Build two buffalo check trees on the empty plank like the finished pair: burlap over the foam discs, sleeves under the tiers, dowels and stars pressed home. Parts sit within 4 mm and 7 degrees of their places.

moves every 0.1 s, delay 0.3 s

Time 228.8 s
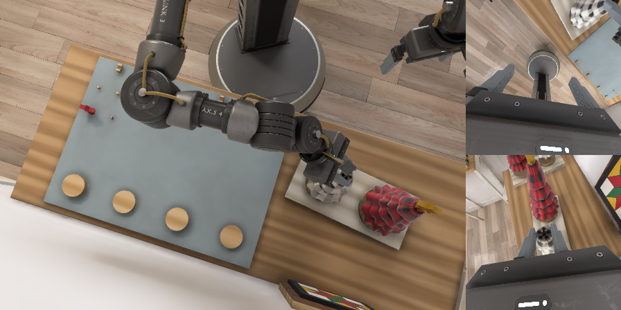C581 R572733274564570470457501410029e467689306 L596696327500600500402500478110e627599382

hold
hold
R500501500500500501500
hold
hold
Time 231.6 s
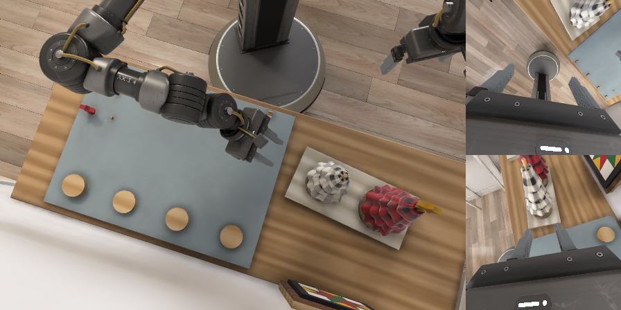C581 R528740289564572472459500409046e425691328 L596696327500600500402500478110e627599382

R447512517501498501500
R447512517
R446513516500499501500
R447513516500499501500
R447513516
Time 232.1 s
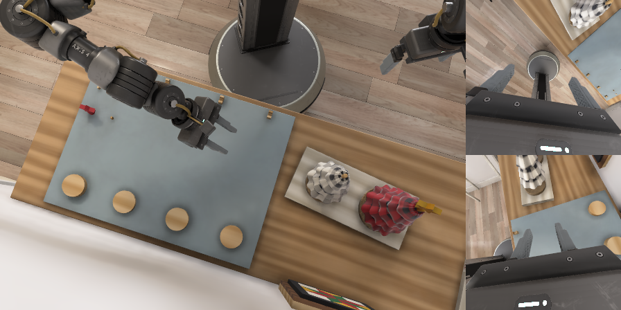C581 R501746298563573474462500408046e406689351 L596696327500600500402500478110e627599382

R446513517501498501500
R446512517
R447512517500499501500
R447513517500499501500e494489529
R447513516
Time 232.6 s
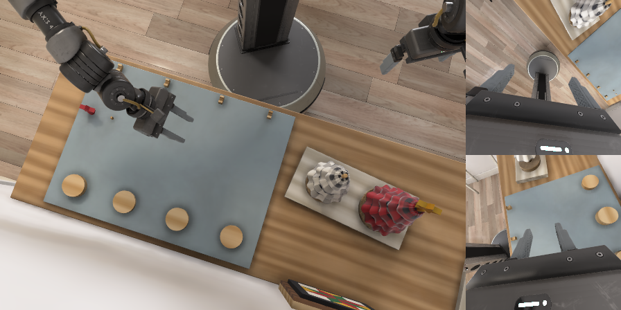C581 R474753306563574475464500407046e396682373 L596696327500600500402500478110e627599382

R447512516501499501500
R446513517501498502500
R447512517
R447513517500499501500
R446513517500499501500
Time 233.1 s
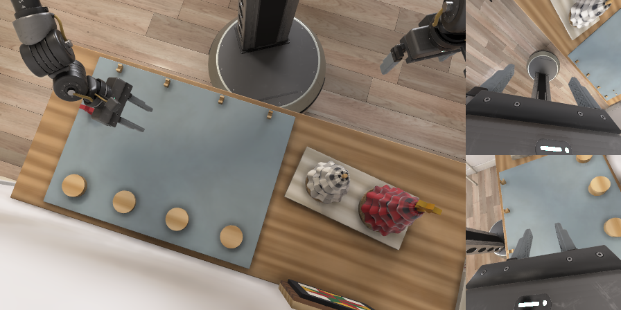C581 R447759315563574477465500406046e393676387 L596696327500600500402500478110e627599382

R447512516
R448512516501499502500
R450512515e500504494
R453511514501499501500e500508491
R459509512500499501500
